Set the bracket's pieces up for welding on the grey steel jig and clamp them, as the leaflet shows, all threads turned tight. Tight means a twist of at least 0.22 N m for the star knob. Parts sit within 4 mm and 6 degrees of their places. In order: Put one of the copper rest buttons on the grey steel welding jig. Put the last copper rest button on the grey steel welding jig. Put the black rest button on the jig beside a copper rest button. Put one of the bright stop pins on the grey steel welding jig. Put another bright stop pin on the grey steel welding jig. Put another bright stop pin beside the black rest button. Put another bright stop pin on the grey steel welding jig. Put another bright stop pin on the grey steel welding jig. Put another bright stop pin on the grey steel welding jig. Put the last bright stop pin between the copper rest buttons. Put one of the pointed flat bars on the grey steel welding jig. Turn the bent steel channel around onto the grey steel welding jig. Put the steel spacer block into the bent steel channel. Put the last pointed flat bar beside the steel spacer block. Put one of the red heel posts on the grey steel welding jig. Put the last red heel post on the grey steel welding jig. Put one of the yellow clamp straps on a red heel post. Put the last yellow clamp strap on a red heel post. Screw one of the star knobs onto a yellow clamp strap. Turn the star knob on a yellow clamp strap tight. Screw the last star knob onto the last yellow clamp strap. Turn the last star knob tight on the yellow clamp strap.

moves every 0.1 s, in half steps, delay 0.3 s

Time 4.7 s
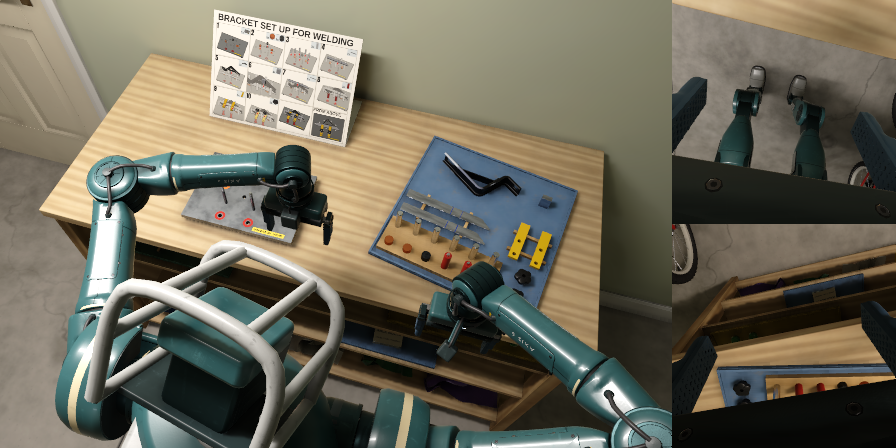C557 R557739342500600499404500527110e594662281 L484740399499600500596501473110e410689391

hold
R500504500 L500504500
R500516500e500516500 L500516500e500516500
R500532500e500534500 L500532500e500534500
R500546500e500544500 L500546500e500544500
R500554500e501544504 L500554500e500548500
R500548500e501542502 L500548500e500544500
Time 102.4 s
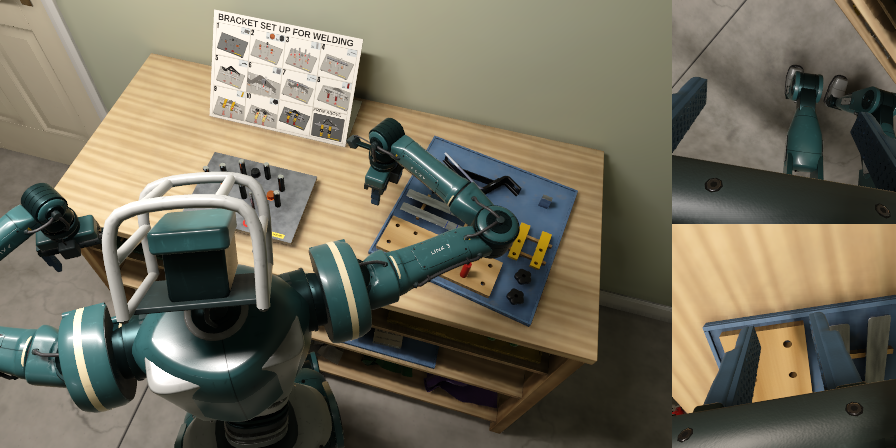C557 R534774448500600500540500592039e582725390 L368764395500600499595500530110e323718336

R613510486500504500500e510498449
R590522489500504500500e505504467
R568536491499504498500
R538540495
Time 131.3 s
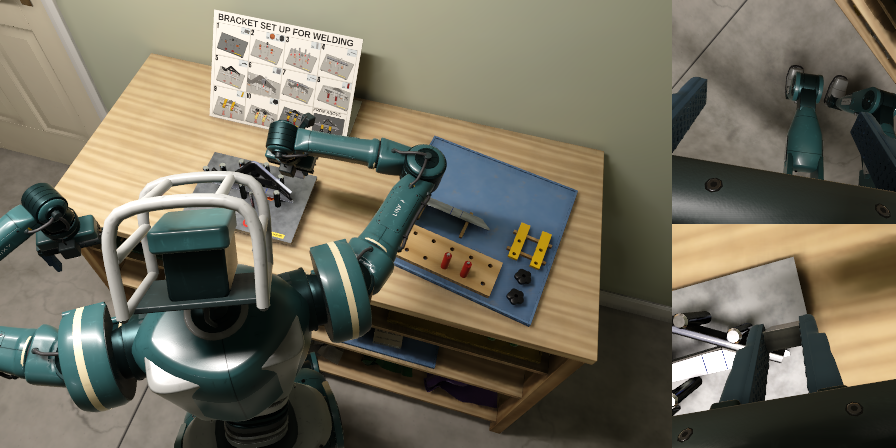C557 R478767463511593535595500470024e545722430 L368764395499600499595501530110e323719336

R465556502
R488546501501498502500
R500528500
R502510499
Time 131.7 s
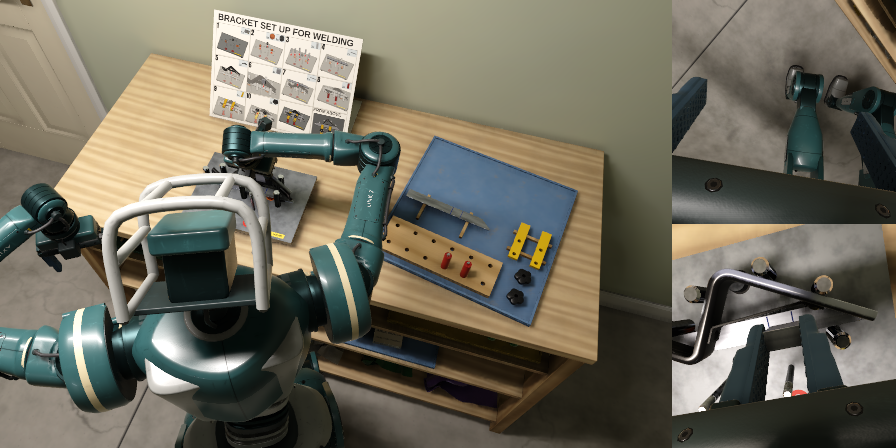C557 R456773463511593535596499472024e525723438 L368764395500600499595501530110e323719336

hold
hold
R502506499
R502512501
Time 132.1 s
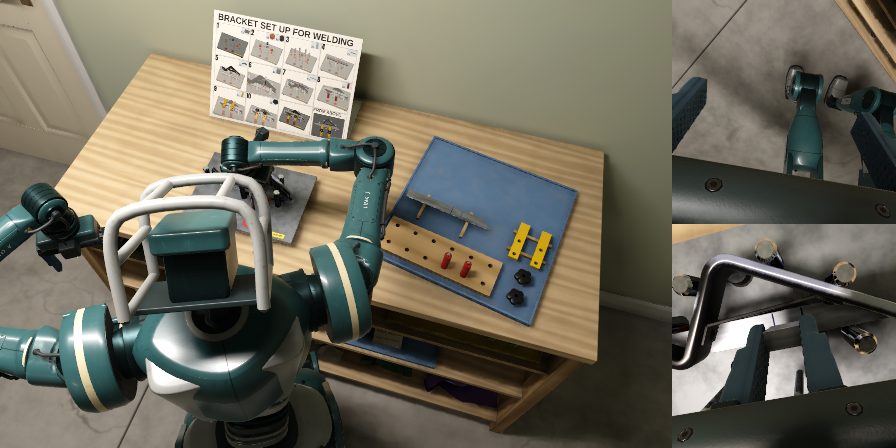C557 R454780463510593535596500473024e524726438 L368764395500600499595501530110e323719336

R501516502
R500514500
R500514500
R500512500
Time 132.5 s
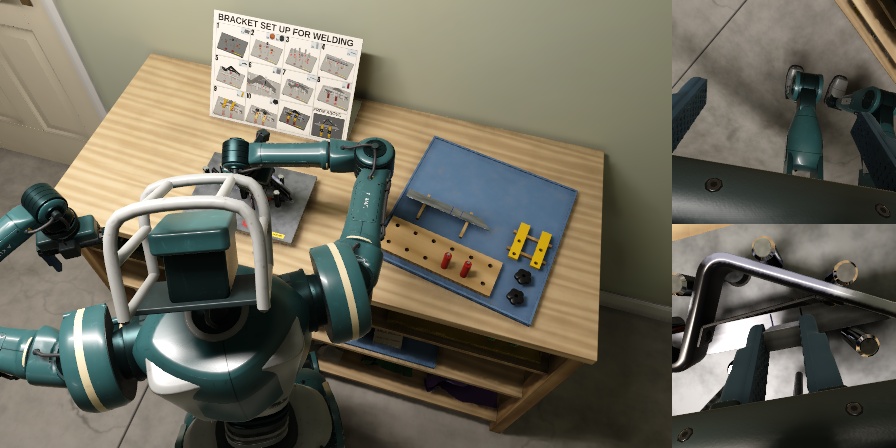C557 R455782463510593535596500473024e524727438 L368764395500600499595501530110e323719336

R500508500
hold
hold
R500500500498502501510
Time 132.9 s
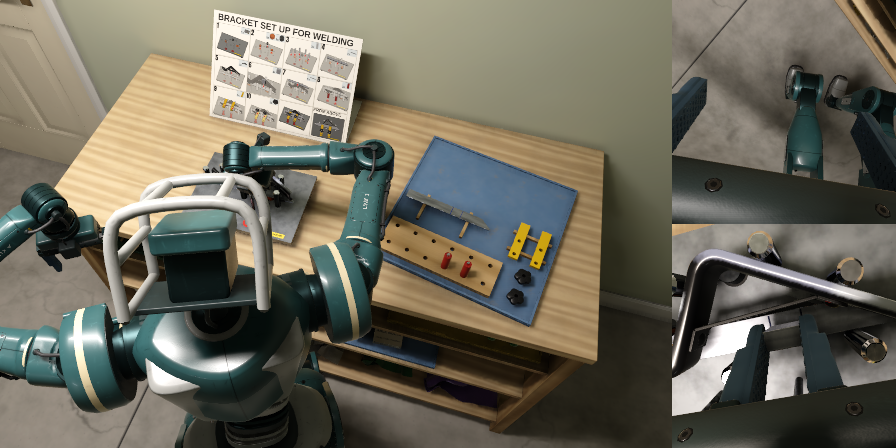C557 R455785463510593535596500473024e524728438 L368764395500600499595501530110e323719336

R500500500498502501509
R500500500500500500500
hold
hold
hold
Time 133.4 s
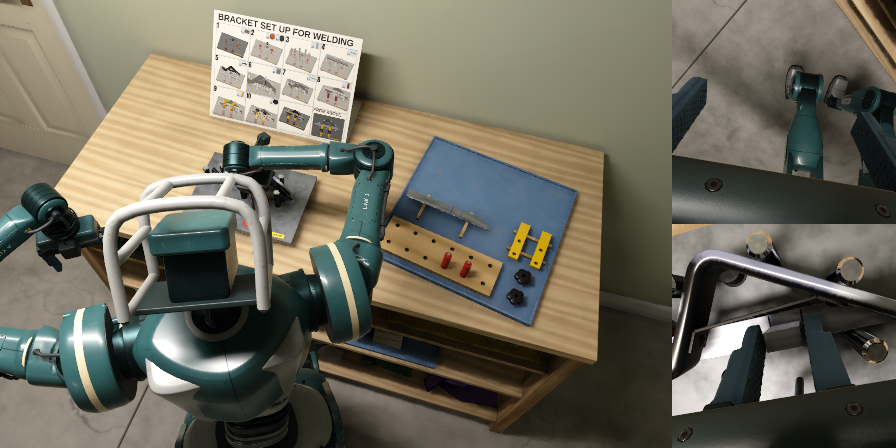C557 R455785463510593535596500472033e524729438 L368764395500600499595501530110e323719336

R502480499
R506458498499498498500
R525442499497492497500
R549440498495486495506
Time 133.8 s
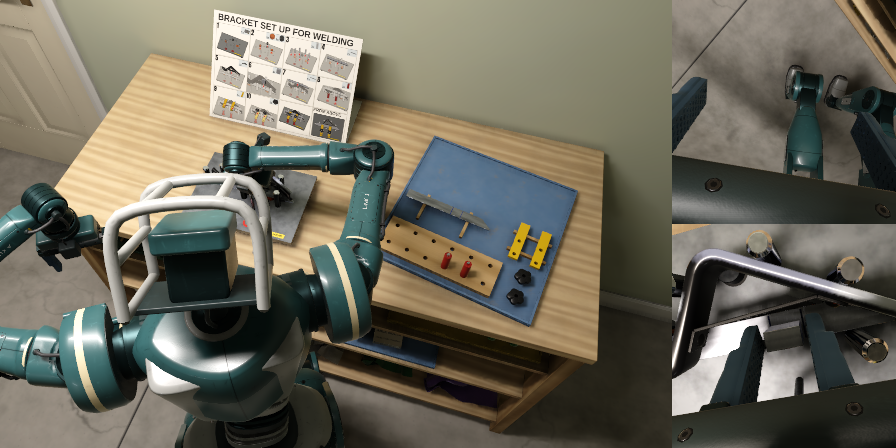C557 R455784463510593535596500472033e524729438 L368764395500600499595501530110e323719336

R586460496490476495500
R612486493487466491500
R627500493487462491500
R629504492487462491500e612498435
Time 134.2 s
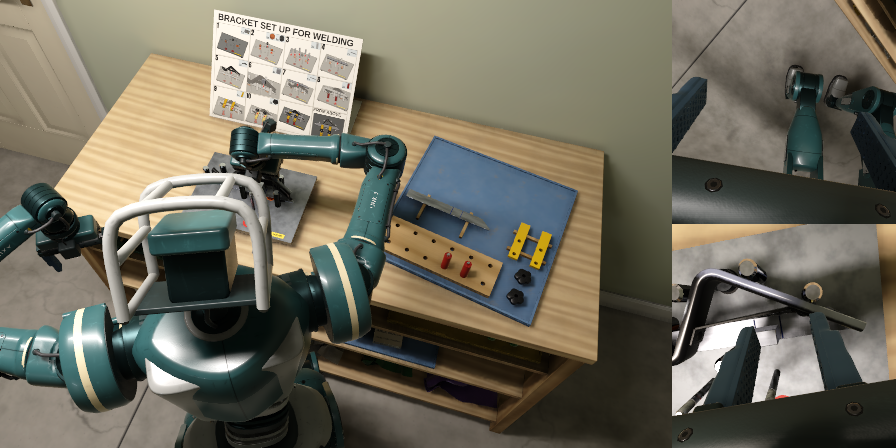C557 R463772462510594533598497480039e530723436 L368764395500600499595501530110e323719336

R628506490485462492500e607494424
R626506491485462492500e595500419
R628506490488460493500
R627504493488460493500
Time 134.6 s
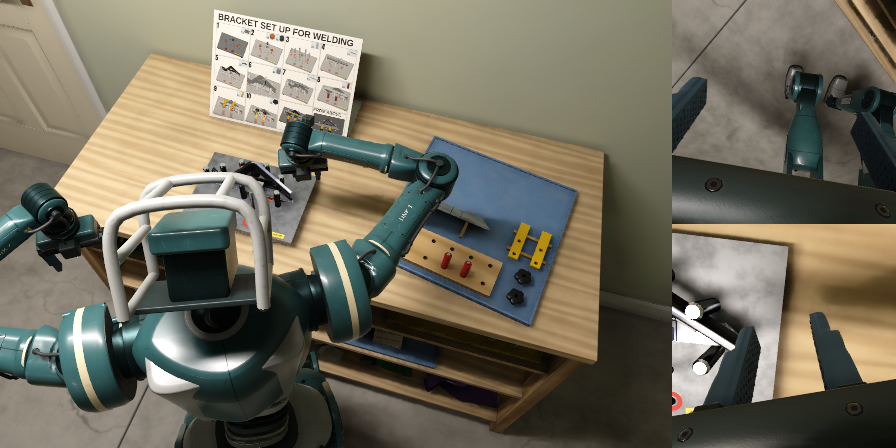C557 R490772460507596526599490509039e555723425 L368764395500600499595500530110e323719336

R629504492488460493500
R627504493488460495500
R626504491486460496500
R628504490486460496500
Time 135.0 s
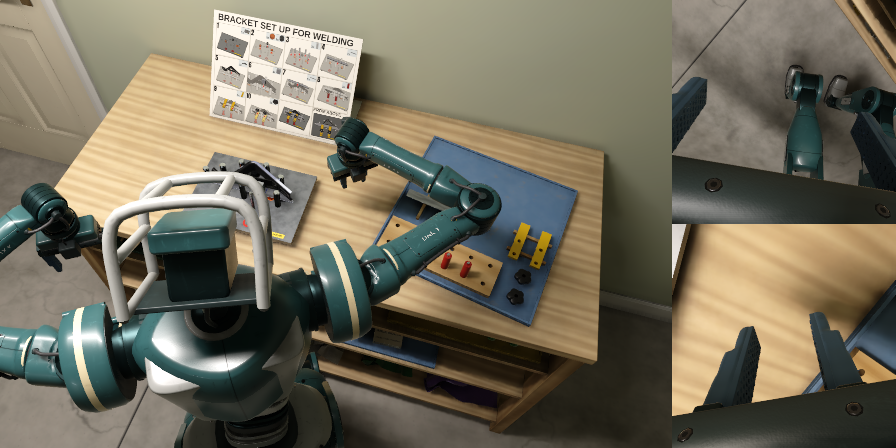C557 R518773458505598518591489539039e574724406 L368764395500600499595501530110e323719336

R629506492489460497500
R627506493489460499500
R624506491489460499500
R620508491490460501500
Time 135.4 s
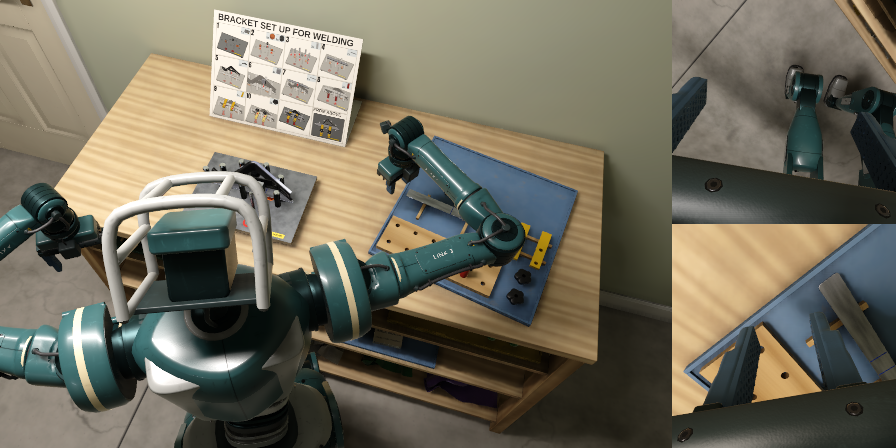C557 R546774456503600509576492565039e582724388 L368764395500600499595501530110e323719336

R602522492492466500500
R574536496494476500500e503506495
R541540499496486499500
R516534499
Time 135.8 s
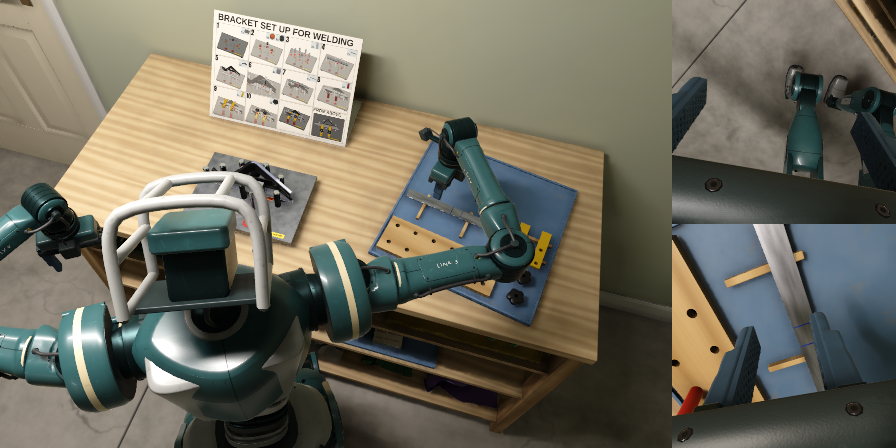C557 R573776454500600502554499584039e585724379 L368764395500600499595501530110e323719336

R504520499
R500506500
hold
hold
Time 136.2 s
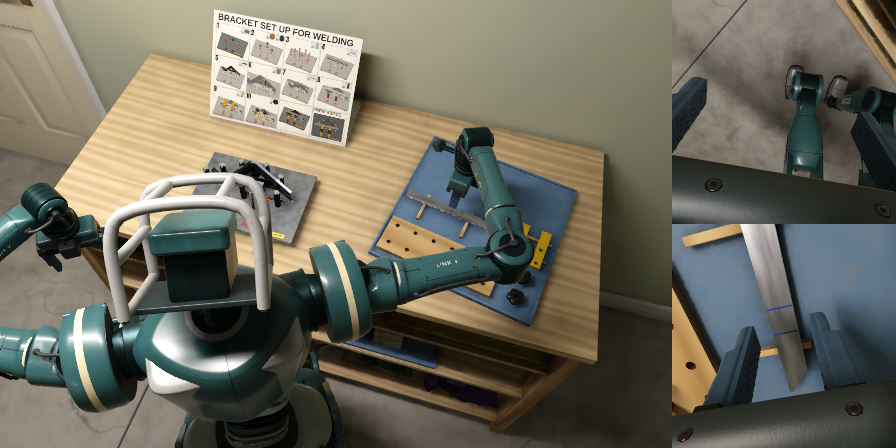C557 R581784453499600499546501589039e585725379 L368764395500600499595501530110e323719336

hold
R499516498
R497532497
R496540495
R497538497
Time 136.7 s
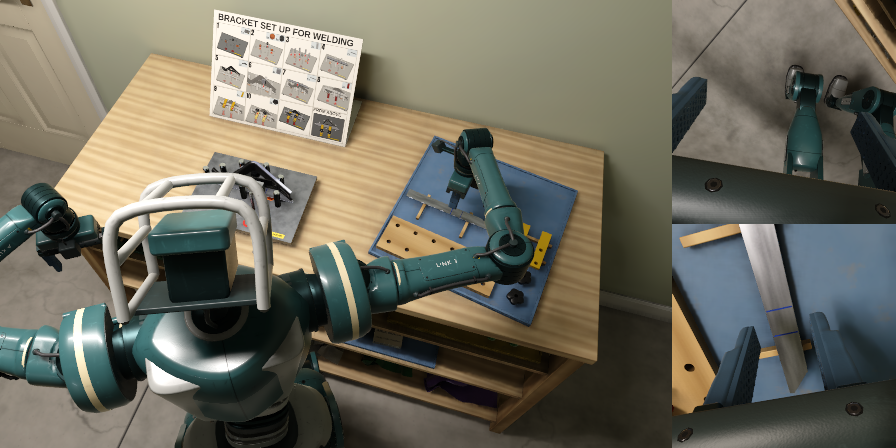C557 R581784454500600500546501589039e585725379 L368764395500600499595501530110e323719336

R499534498
R500526500
R500514500
R499504498
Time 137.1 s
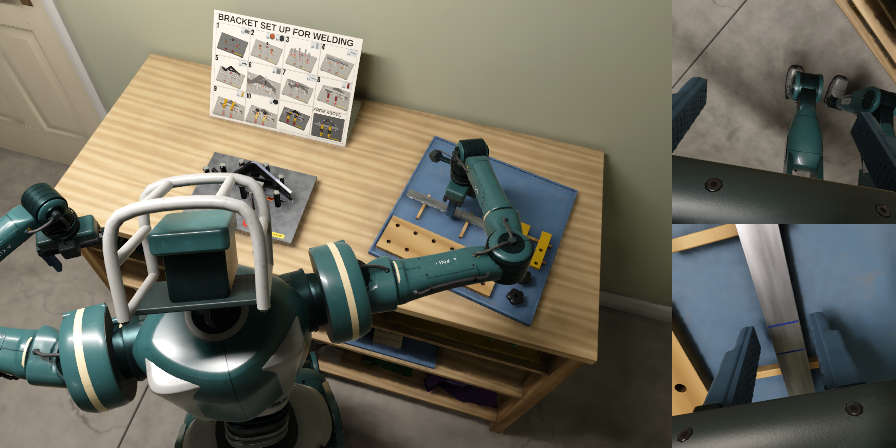C557 R580793453500600499546501589039e585725379 L368764395500600499595501530110e323719336

hold
R500500500
R500500500500500500461
hold
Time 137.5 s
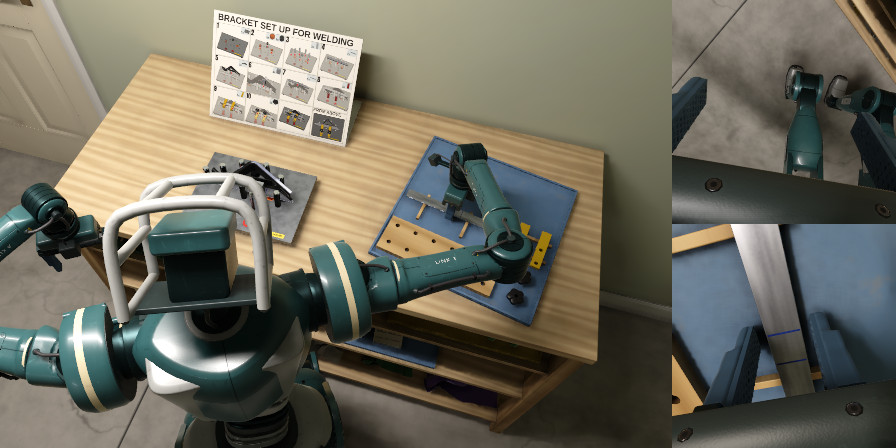C557 R580795452500600499546501589039e585725380 L368764395500600499595501530110e323719336

hold
hold
hold
hold
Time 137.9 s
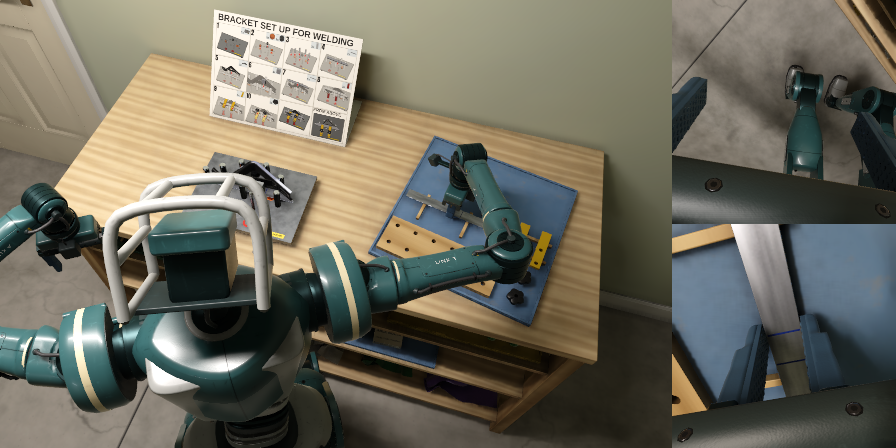C557 R580795452500600499546501589026e585725379 L368764395500600499595501530110e323719336

R500482500
R500460500
R496436501
R486422502
R455426504500498500500
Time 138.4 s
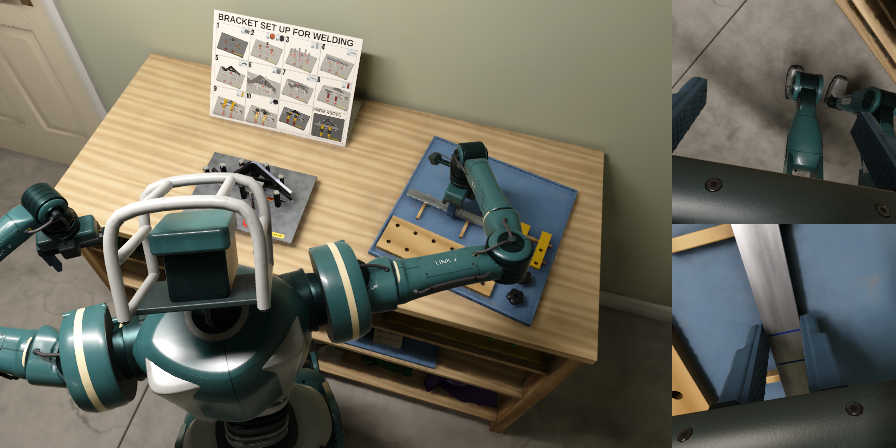C557 R580793452500600499546501589025e585725379 L368764395500600499595501530110e323719336

R421442506500496500500
R395466509500494500500
R382486511500494500500
R378496510500494500500
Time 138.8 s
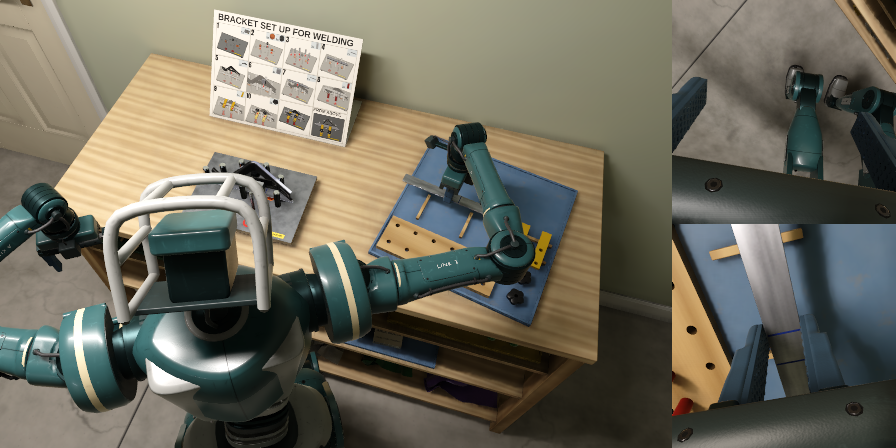C557 R573778453500600500545500589025e585724379 L368764395500600499595501530110e323719336

R376496511501494502500e477500559
R376496511501494502500e471494567 Le502496499
R376496511e465492573
R376494511500496500500e457494577 Le502498499
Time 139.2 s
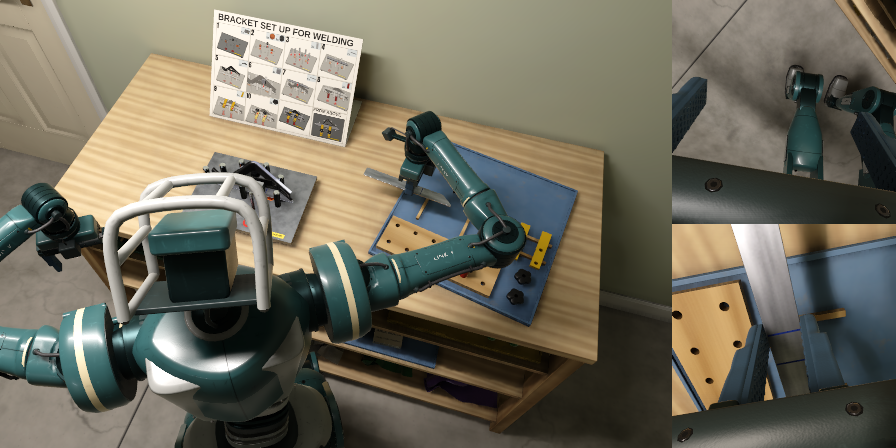C557 R548774455501600500541500591025e583725388 L368764395500600499595501530110e323719336

R376496509498494501500e448494579
R376494511501494502500
R376494511501494502500
R378496510500494500500
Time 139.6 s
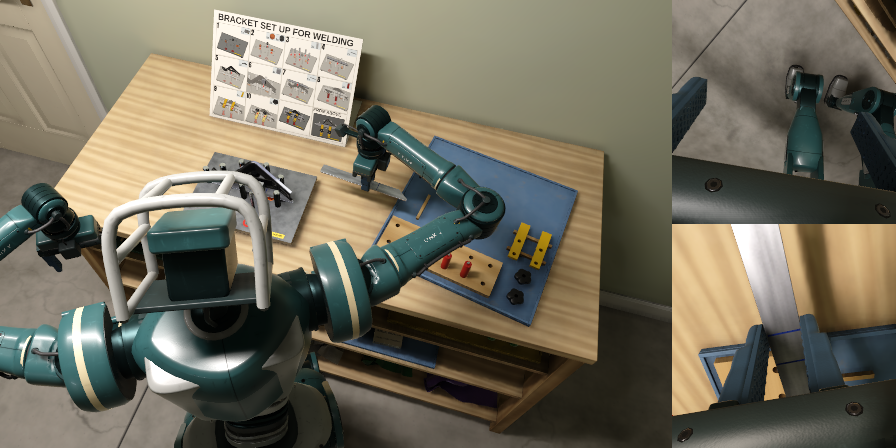C557 R521774458501600500538500593025e575724403 L368764395500600499595501530110e323718336

R378496510500494500500
R376494509501494502500e408492564
R376494509501494502500e402490557
R380494509501494502500e403492546
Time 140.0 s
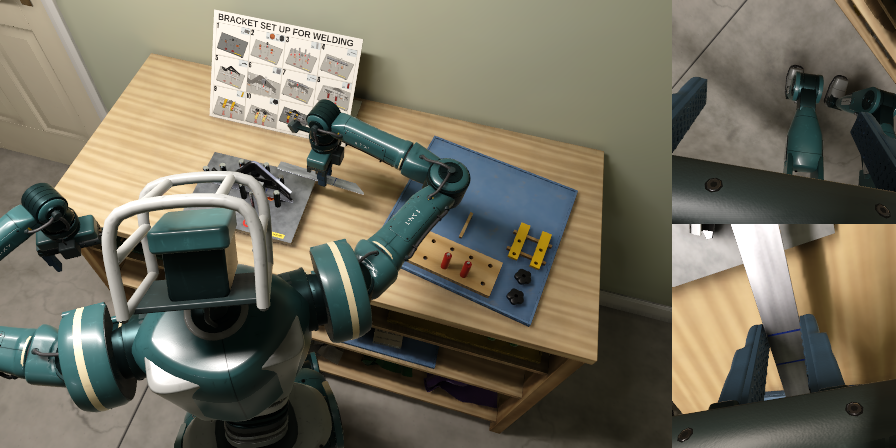C557 R494773460501600499534500594025e560723421 L368764395500600499595501530110e323718336

R386498510501494502500e399496539
R400504508e412500527
R421510506502496501500
R452518506
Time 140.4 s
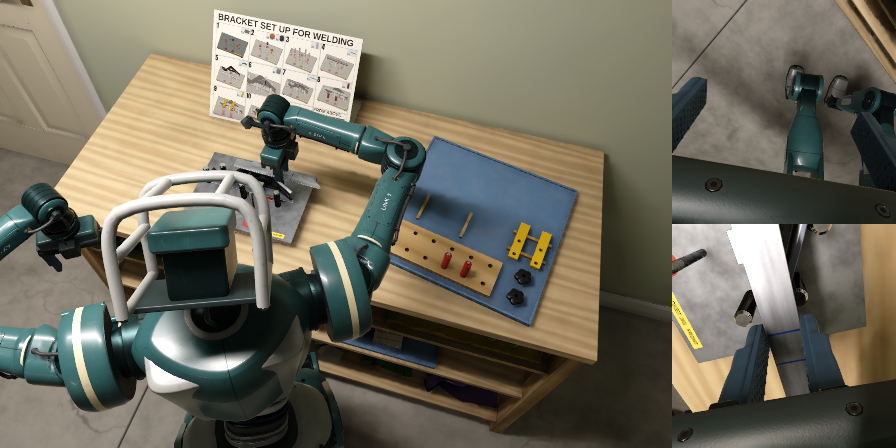C557 R467772463501600499529501596025e539721433 L368764395500600499595501530110e323718336

R478522502
R492516500
hold
hold
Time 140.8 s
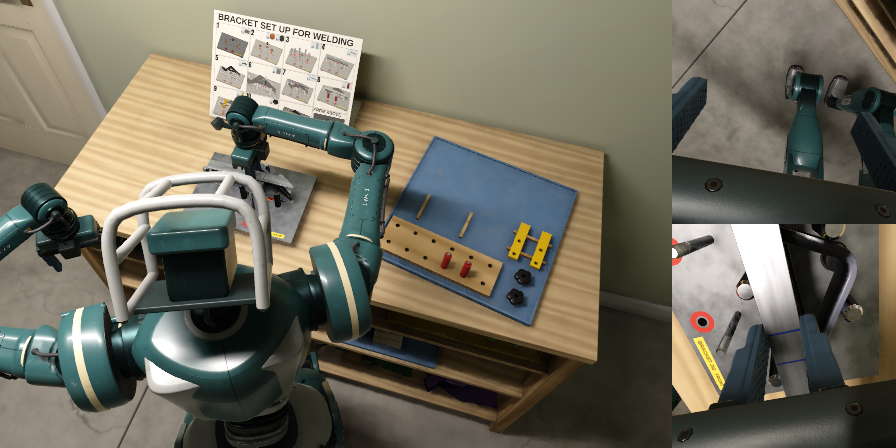C557 R452775464500600500527500596025e523722438 L368764395500600499595501530110e323718336

hold
R502506501498500501500
R502514501
R502514499
R500512500
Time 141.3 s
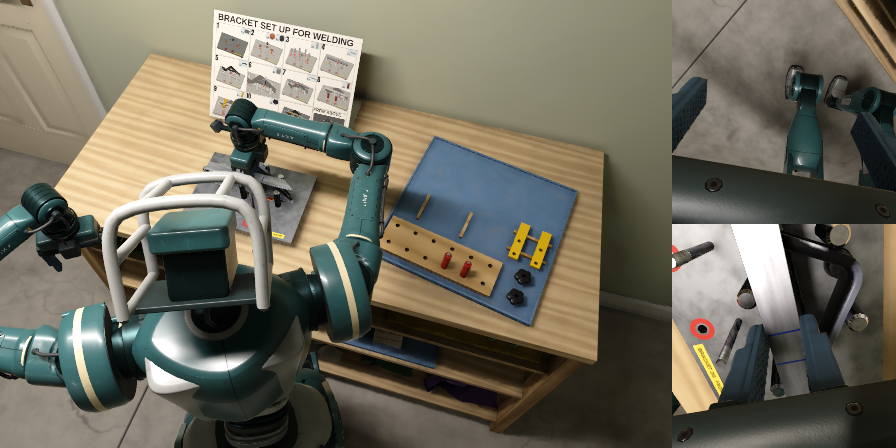C557 R451776464500600500527500596025e522723438 L368764395500600499595501530110e323718336

R500510500
R500510500
hold
hold
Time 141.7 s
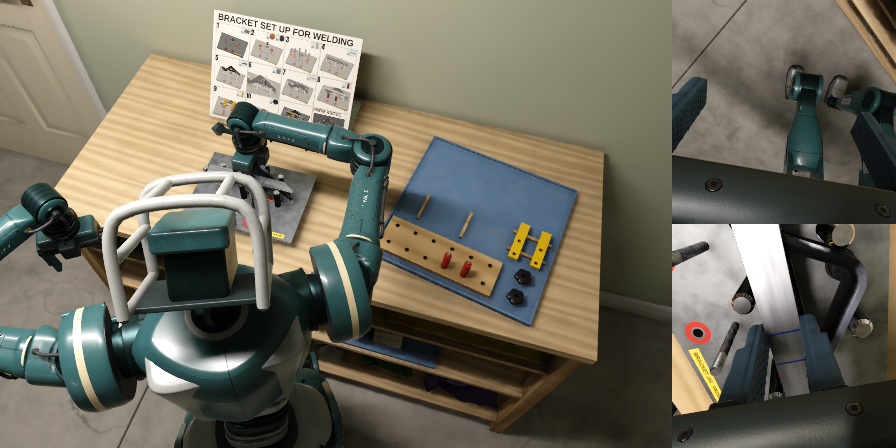C557 R452780464500600499527501596025e522724438 L368764395500600499595501530110e323718336

hold
R500500500500500500510
R500500500500500500508
hold
hold
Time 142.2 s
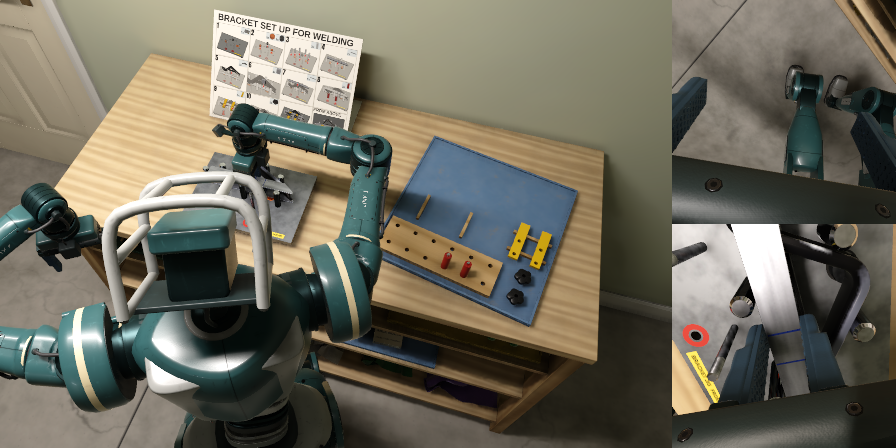C557 R452781464500600499527501596025e522725438 L368764395500600499595501530110e323718336

hold
hold
R503482497
R511464495500500500497
R534458486500502500500
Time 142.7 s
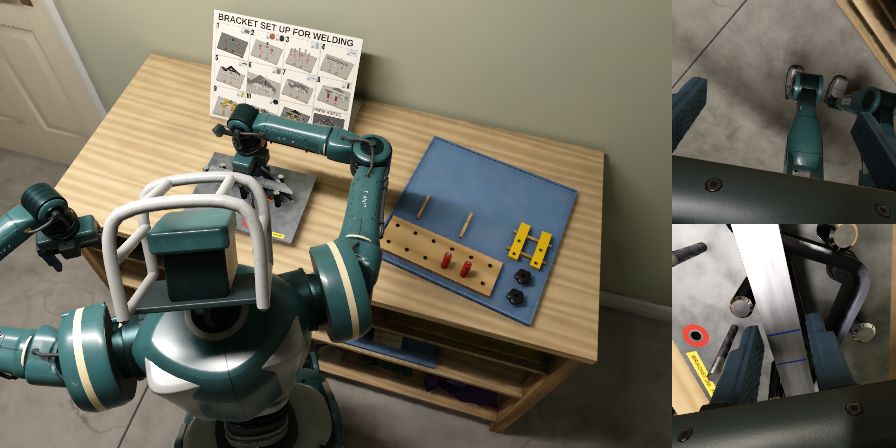C557 R452781464500600499527501596033e522725438 L368764395500600499595501530110e323718336

R560464477
R586478465498504501500
R604494456498506501500
R613502451500506500500
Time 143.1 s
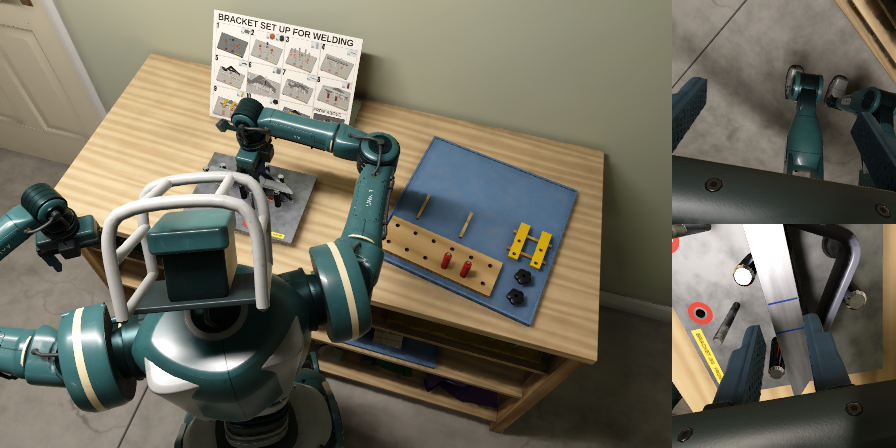C557 R457774462500600499528501596030e526722437 L368764395500600499595501530110e323718336

R613504451499506498500
R613506451498506499500
R613506451498506499500
R614506449
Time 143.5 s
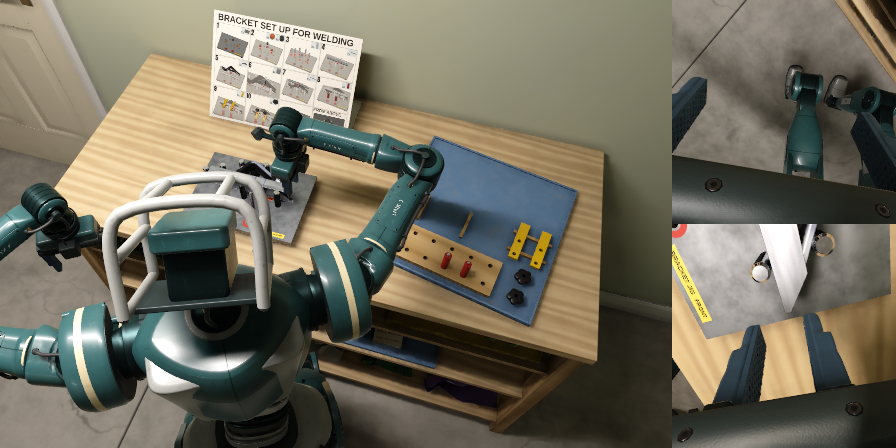C557 R479772452499600500532501595030e548722429 L368764395500600499595500530110e323718336

R614504449500504500500
R615504450500506500500
R615504450499506498500
R613506451498506499500
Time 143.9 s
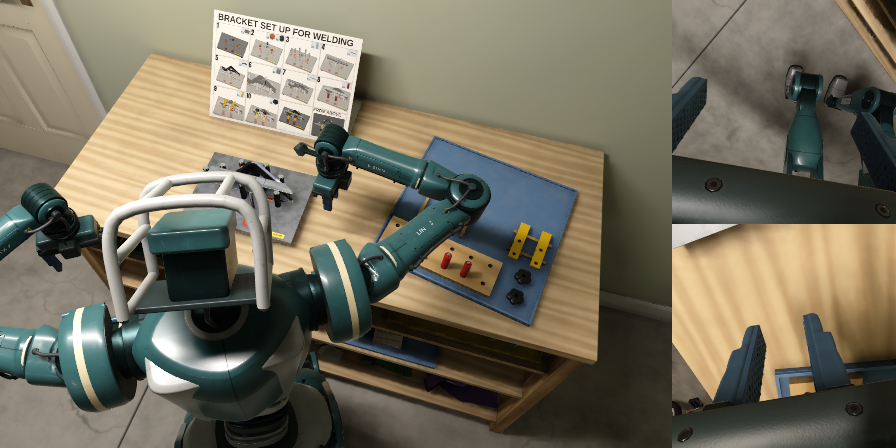C557 R504773441500600499535501594030e569724411 L368764395500600499595500530110e323718336

R615506450498506499500e539504368
R615504450499506498500e526510366 Le501504502
R613502451e510512368
R613504451500504500500e499508380
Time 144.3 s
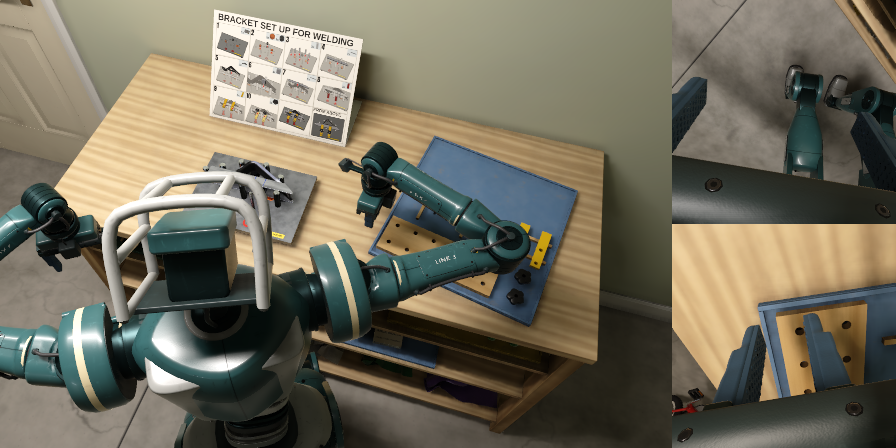C557 R529774430499600499540501592030e584724384 L368764395500600499595500530110e323718336

R613506451500506500500e489506389
R609510452499506498500e483506405
R594516458499506498500e483502426
R561534474e487502456
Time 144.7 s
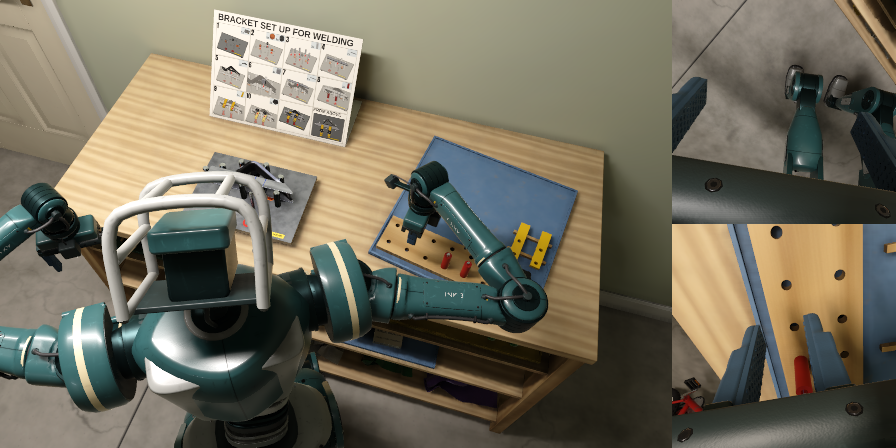C557 R554775419499600499543501590030e587726355 L368764395500600499595501530110e323718336

R528550488e493506483
R508550498
R502538499
R500518500
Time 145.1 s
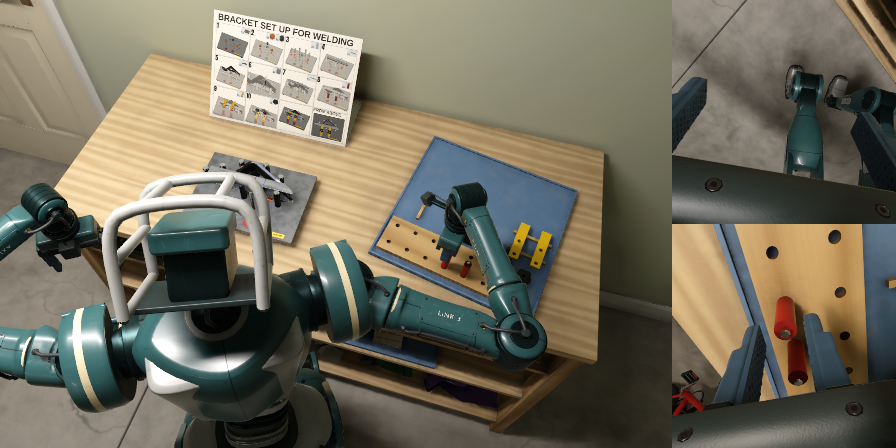C557 R570780411499600499546501589030e583728338 L368764395500600499595501530110e323718336

hold
hold
hold
hold
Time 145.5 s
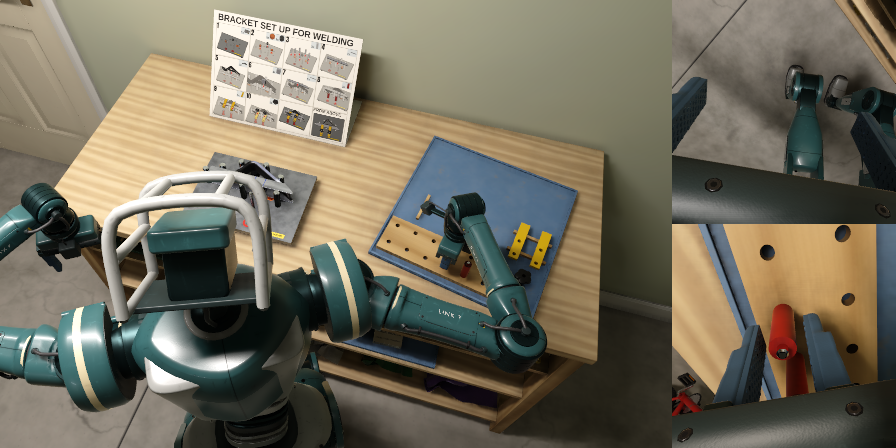C557 R571787411500600499546501589030e583728337 L368764395500600499595501530110e323718336

R500500500500500500470
hold
hold
hold
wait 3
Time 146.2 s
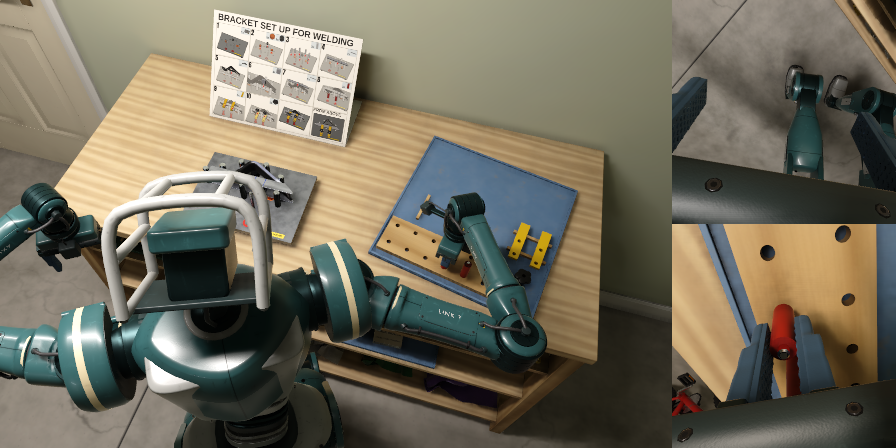C557 R571787411500600499546501589017e583728337 L368764395500600499595501530110e323718336

hold
R500482500
R498460501
R496436501e502496506
R488420503e504500513
R459420510500498500500e510484528
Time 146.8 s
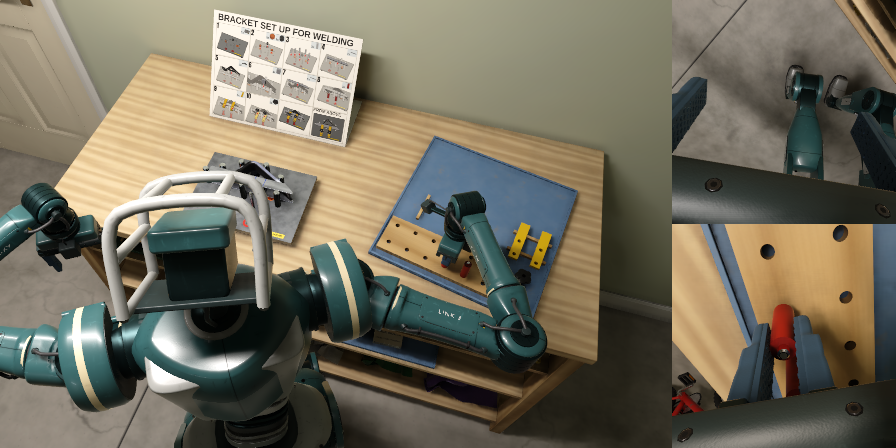C557 R571784411500600499546501589017e583727337 L368764395500600499595501530110e323718336

R426434519e514470548 Le500500500
R399462525498496501500
R383486527498494501500
R377496529501494502500
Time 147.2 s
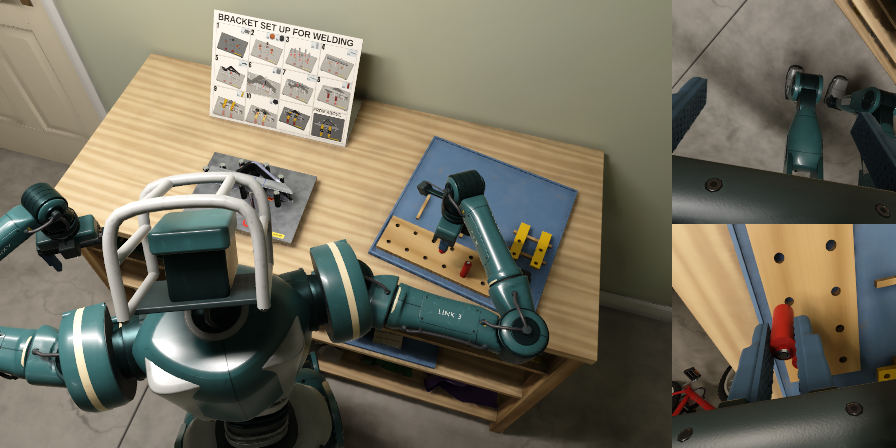C557 R565768413500600500545500589017e584726340 L368764395500600499595501530110e323718336

R375496529501496502500
R375496529501496502500
R375498529501494502500
R375496529501494502500
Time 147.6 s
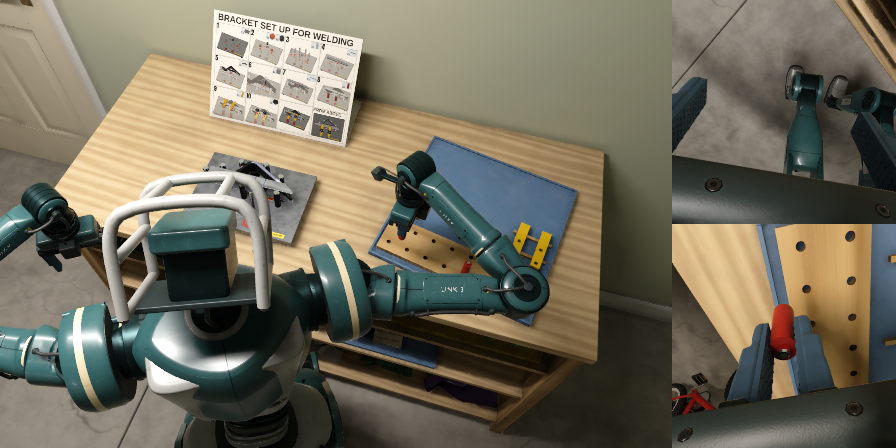C557 R540764419500600499542501591017e587722359 L368764395500600499595501530110e323719336

R376496531500496500500e435504650 Le502500499
R376496531500496500500e419496640
R376494531501496502500
R375496529501496502500
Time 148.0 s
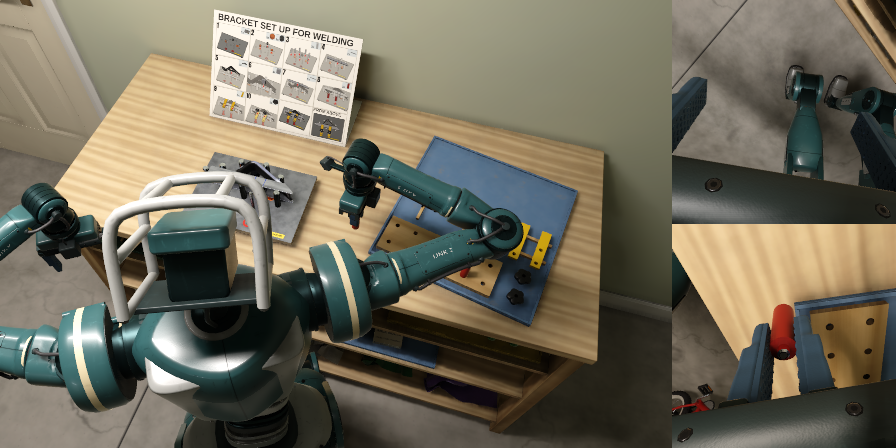C557 R513764425500600499538501592017e581724391 L368764395499600499595501530110e323719336

R375498529501494502500
R377496529501494502500
R377496529501496502500
R378496531502496501500
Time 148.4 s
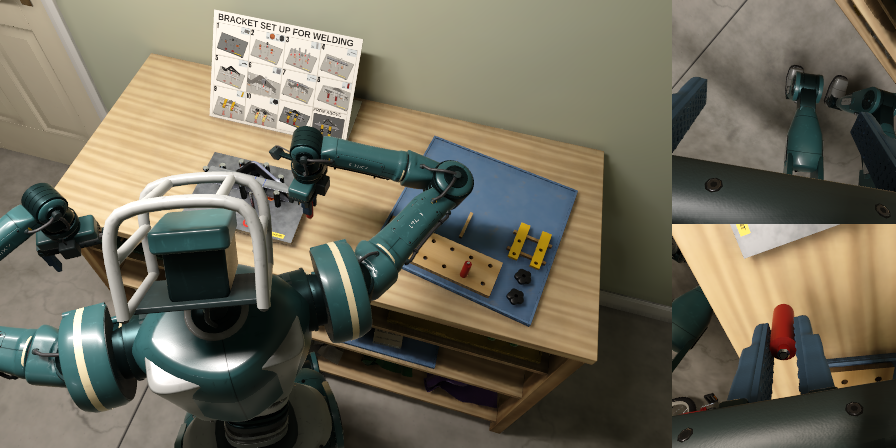C557 R486763432501600499535501594017e561723420 L368764395499600499595501530110e323718336

R376496531502494501500
R376496531500494500500
R380502532501496502500
R394526528502496501500
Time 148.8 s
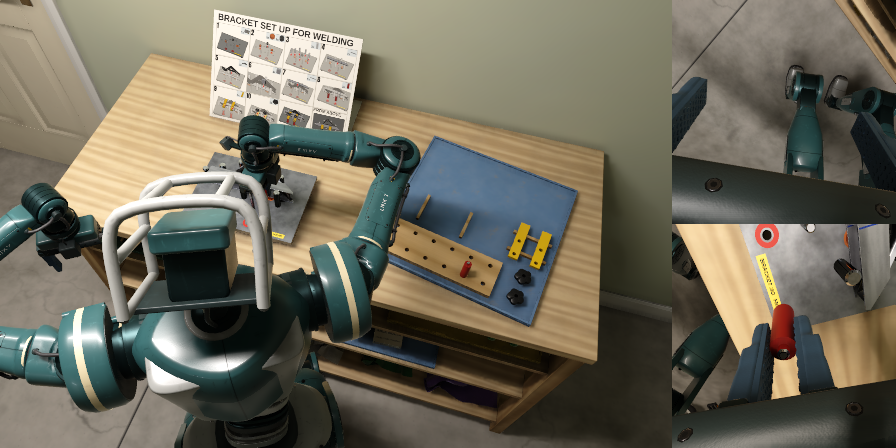C557 R459762438501600499532501595017e535722435 L368764395499600499595501530110e323718336

R415554524502496501500
R451572516
R482576509
R499562504
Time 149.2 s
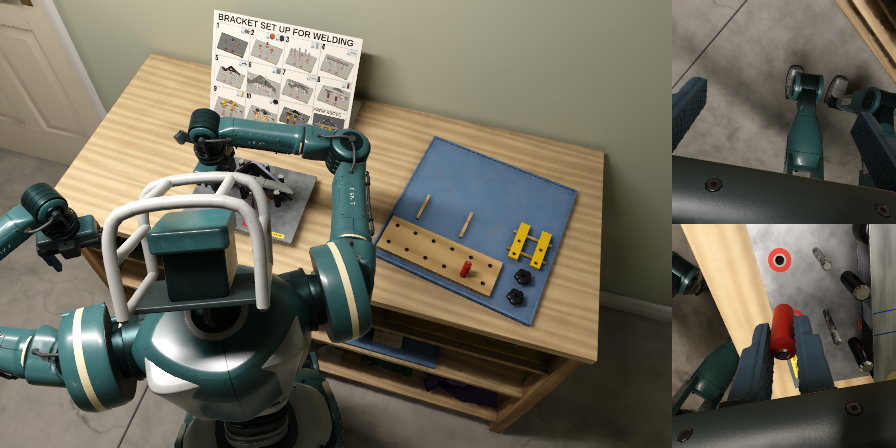C557 R434766444501600499528501596017e510722439 L368764395499600499595501530110e323718336

R503544503
R501522502
R501506502
hold
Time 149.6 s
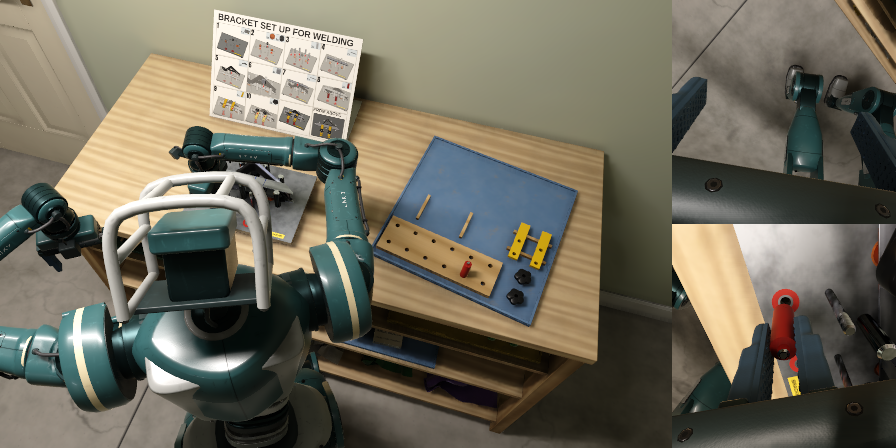C557 R430780445500600499528501596017e504729439 L368764395500600499595501530110e323718336

hold
R502502501
R502506501
R502510499499498498500
R502512499
R500514500500500500500
